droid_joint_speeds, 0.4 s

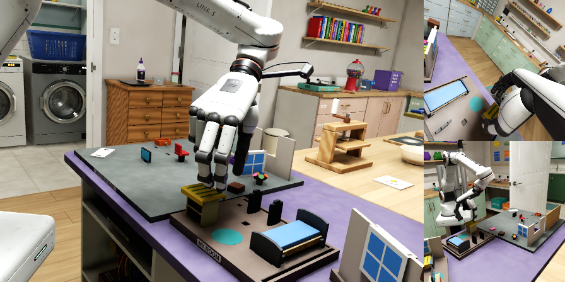R joints -31 25 84 -65 129 104, 519 174 137, 0 -1 -100, -48 -88 0, 76, tips 21 18 177, 34 115 178, 9 115 178, -14 57 94, -30 55 85. Torso joints 403. Base. Camera 473 -488 378, 2 97 -26, 100 1 10

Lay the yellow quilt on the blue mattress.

[0.02, 0.01, -0.04, 0.15, 0.36, 0.40, 0.44, 0.000, 0.000, 0.000, 0.000, 0.000, 0.000, 0.000, 0.000, 0.000, 0.000, 0.000, 0.000, 0.000, 0.000, 0.000, 0.000, 0.000, 0.000, 0.000]
